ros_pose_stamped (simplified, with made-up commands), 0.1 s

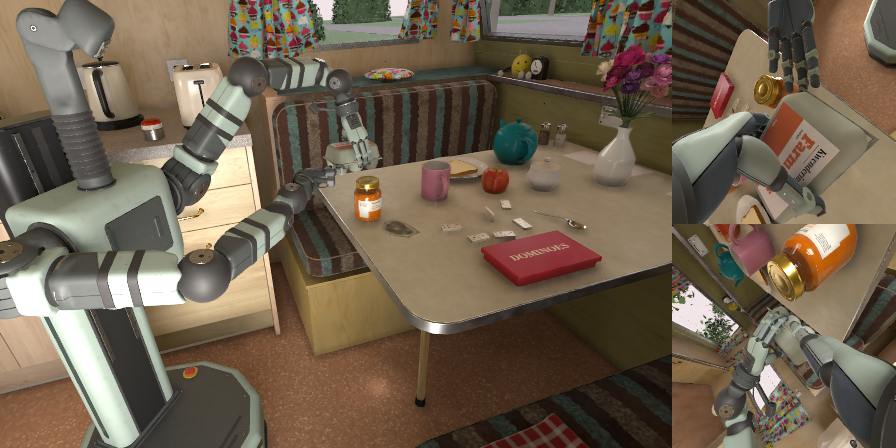R 390 411 196, 6 69 72, 5 72 -69, 24, tips 46 87 63, 22 119 84, 4 129 85, -15 122 82. L 409 542 140, -10 39 -92, -66 66 35, 81, tips 13 20 99, 18 -91 102, 4 -87 106, -10 -90 103. Camera 753 -512 507, -32 82 -47, 94 34 -5
right_pose: {position: {x: 0.3903, y: 0.4107, z: 0.1957}, orientation: {x: -0.373, y: 0.016, z: -0.035, w: 0.927}}
right_gripper: {position: 0.0238}
right_thumb: {thumb_x: 0.0463, thumb_y: 0.0874, thumb_z: 0.0627}
right_index: {index_x: 0.0223, index_y: 0.1185, index_z: 0.0841}
right_middle: {middle_x: 0.0039, middle_y: 0.1292, middle_z: 0.0851}
right_ring: {ring_x: -0.0150, ring_y: 0.1220, ring_z: 0.0817}
left_pose: {position: {x: 0.4088, y: 0.5421, z: 0.1400}, orientation: {x: -0.359, y: 0.911, z: 0.203, w: 0.023}}
left_gripper: {position: 0.0806}
left_thumb: {thumb_x: 0.0135, thumb_y: 0.0195, thumb_z: 0.0986}
left_index: {index_x: 0.0184, index_y: -0.0911, index_z: 0.1018}
left_middle: {middle_x: 0.0040, middle_y: -0.0867, middle_z: 0.1057}
left_ring: {ring_x: -0.0101, ring_y: -0.0898, ring_z: 0.1025}

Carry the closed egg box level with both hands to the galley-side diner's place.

right_pose: {position: {x: 0.3906, y: 0.4098, z: 0.1748}, orientation: {x: -0.370, y: 0.016, z: -0.035, w: 0.928}}
right_gripper: {position: 0.0220}
right_thumb: {thumb_x: 0.0463, thumb_y: 0.0875, thumb_z: 0.0626}
right_index: {index_x: 0.0228, index_y: 0.1206, index_z: 0.0811}
right_middle: {middle_x: 0.0034, middle_y: 0.1259, middle_z: 0.0894}
right_ring: {ring_x: -0.0150, ring_y: 0.1214, ring_z: 0.0818}
left_pose: {position: {x: 0.4092, y: 0.5413, z: 0.1181}, orientation: {x: -0.359, y: 0.910, z: 0.206, w: 0.027}}
left_thumb: {thumb_x: 0.0098, thumb_y: 0.0086, thumb_z: 0.1016}
left_index: {index_x: 0.0194, index_y: -0.0809, index_z: 0.1048}
left_middle: {middle_x: 0.0035, middle_y: -0.0757, middle_z: 0.1062}
left_ring: {ring_x: -0.0093, ring_y: -0.0809, ring_z: 0.1045}
